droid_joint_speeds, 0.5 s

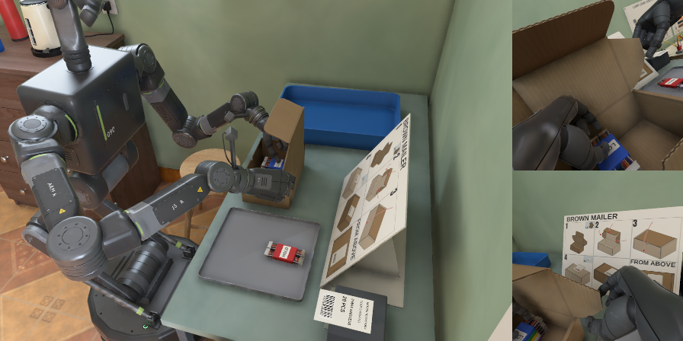R joints 80 42 -80 103 53 -37 85, 569 -31 940, 6 71 -71, 100 1 9, 16, tips 15 25 124, 15 68 125, 7 43 74, -10 41 66, -21 39 59. L joints 18 14 -1 117 37 -65 -3, 524 158 863, 36 -36 -86, -85 25 -46, 12, tips 16 -29 123, 15 -68 125, 6 -44 74, -10 -40 66, -21 -39 60. Torso joints 238. Base. Camera 770 -780 1617, -26 73 -63, 95 30 -5

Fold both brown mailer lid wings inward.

[-0.01, -0.01, 0.00, 0.00, -0.01, 0.00, 0.01, 0.84, 0.000, 0.000, 0.000, 0.000, 0.000, 0.000, 0.000, 0.000, 0.000, 0.000, 0.000, 0.000, 0.000, 0.000, 0.000, 0.00, 0.00, 0.00, 0.00, 0.00, 0.00, 0.00, 0.73, -0.002, 0.012, 0.002, 0.000, 0.000, 0.000, 0.000, 0.000, 0.000, 0.000, 0.000, 0.000, 0.000, 0.000, 0.000, 0.000, 0.000, 0.000, 0.000]
